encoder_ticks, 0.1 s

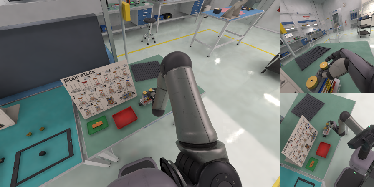R joints 117 9 -3 120 12 75 72, 530 -238 125, 86 28 -42, 32 -95 2, 21, tips 13 16 105, 13 62 106, 6 37 63, -9 33 56. Torso joints 806. Base. Head -18 52. Camera 122 -25 672, 58 -19 -79, -31 -95 0
3382,2151,2018,3415,2188,2898,2872,21,13,16,105,13,62,106,6,37,63,-9,33,56,806,0,0,2048,1843,2640

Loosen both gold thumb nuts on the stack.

3382,2151,2018,3415,2188,2898,2872,12,12,22,105,13,56,106,6,37,63,-9,33,56,806,0,0,2048,1843,2638
